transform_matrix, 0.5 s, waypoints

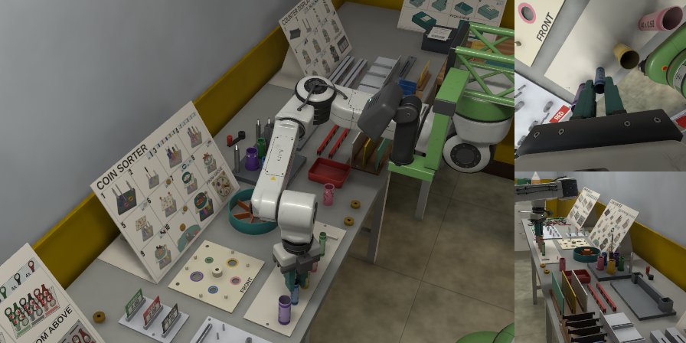R 602 348 80, 0 0 -100, -62 -79 0, 19. Base. Camera 274 1164 1098, 36 -70 -62, -89 -45 -1
matrix: 0.787 -0.616 0.000 0.602 -0.616 -0.787 -0.001 0.348 0.001 0.001 -1.000 0.080; gripper: 0.019
base: 0.000 0.000 0.000

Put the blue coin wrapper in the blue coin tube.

matrix: 0.787 -0.617 0.001 0.604 -0.617 -0.787 -0.001 0.346 0.001 0.000 -1.000 0.110; gripper: 0.012
